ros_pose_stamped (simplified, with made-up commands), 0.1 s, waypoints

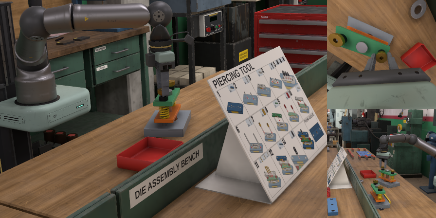R 632 -51 138, 0 0 -100, 77 -64 0, 33. Base. Camera 1499 -1366 552, -53 80 -29, 84 54 -5
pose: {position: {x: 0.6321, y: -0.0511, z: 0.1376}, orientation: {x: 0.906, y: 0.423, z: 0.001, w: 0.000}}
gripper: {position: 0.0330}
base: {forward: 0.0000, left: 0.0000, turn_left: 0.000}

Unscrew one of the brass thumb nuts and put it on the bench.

pose: {position: {x: 0.6315, y: -0.0522, z: 0.1373}, orientation: {x: 0.637, y: 0.771, z: 0.002, w: 0.000}}
gripper: {position: 0.0199}
